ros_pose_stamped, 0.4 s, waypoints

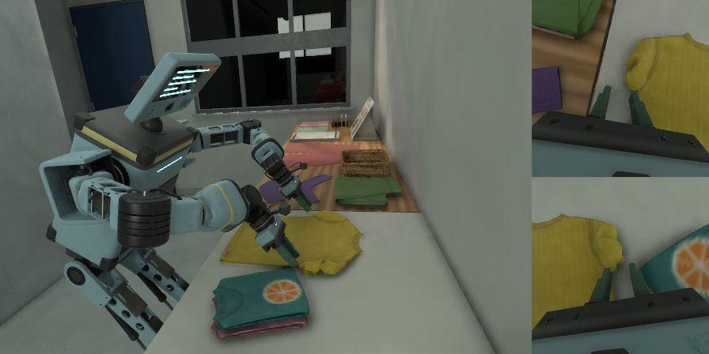R 594 -165 49, 59 -1 -80, 0 -100 1, 31. L 597 212 39, 59 0 -81, -1 -100 0, 33. Base. Camera 724 -956 556, -22 92 -31, 97 21 -7
right_pose: {position: {x: 0.5938, y: -0.1651, z: 0.0491}, orientation: {x: 0.950, y: -0.001, z: 0.313, w: 0.005}}
right_gripper: {position: 0.0310}
left_pose: {position: {x: 0.5973, y: 0.2125, z: 0.0391}, orientation: {x: 0.950, y: -0.003, z: 0.311, w: 0.001}}
left_gripper: {position: 0.0333}
base: {forward: 0.0000, left: 0.0000, turn_left: 0.000}

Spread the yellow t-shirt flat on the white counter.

right_pose: {position: {x: 0.6137, y: -0.1665, z: 0.0546}, orientation: {x: 0.974, y: -0.002, z: 0.227, w: 0.003}}
right_gripper: {position: 0.0340}
left_pose: {position: {x: 0.6208, y: 0.2109, z: 0.0471}, orientation: {x: 0.974, y: -0.003, z: 0.225, w: -0.002}}
base: {forward: -0.0005, left: -0.0004, turn_left: 0.000}
